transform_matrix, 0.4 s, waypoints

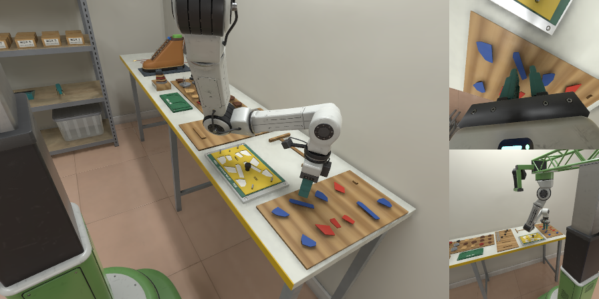R 573 -201 917, -1 0 -100, 87 49 -1, 25. Base. Camera 20 -512 1450, 50 66 -57, 82 -57 5
matrix: -0.492 0.870 -0.012 0.573 0.870 0.492 0.001 -0.201 0.007 -0.010 -1.000 0.917; gripper: 0.025
base: 0.000 0.000 0.000

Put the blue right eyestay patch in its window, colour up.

matrix: -0.568 0.823 -0.001 0.581 0.823 0.568 0.001 -0.234 0.002 0.000 -1.000 0.897
